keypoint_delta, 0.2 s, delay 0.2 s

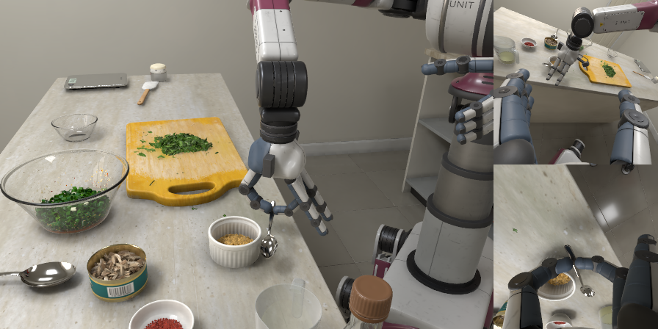R 56 418 646, 0 100 0, 94 0 -33, 2, tips 0 -13 129, 23 91 139, 0 7 130, -23 91 139. L 319 200 654, -92 39 8, -6 -32 95, 126, tips 0 76 145, 23 -74 147, 0 -74 147, -23 -74 147. Camera 473, 1 45 89, 100 -2 0

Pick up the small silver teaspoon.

R499472495503501496496501508t500503498i500499501m500497498r500499501 L500500500
